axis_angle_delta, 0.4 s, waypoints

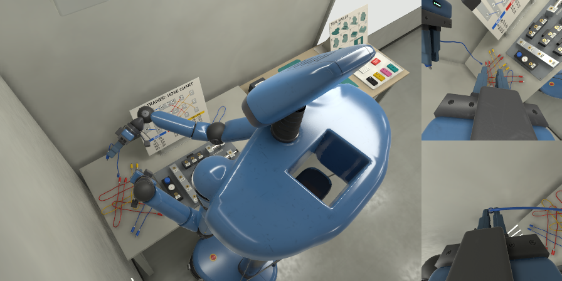R 576 328 444, -6 94 -34, 52 -26 -81, 12. L 431 282 397, 60 -30 -74, -79 -37 -50, 22. Base. Camera -149 500 1586, 36 -39 -85, -70 -72 4

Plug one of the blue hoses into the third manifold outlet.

right position: 0.2 0.1 -0.3; rotation: -0.42 -0.86 -0.29 1.3; gripper: 0.0
left position: 0.0 0.0 0.0
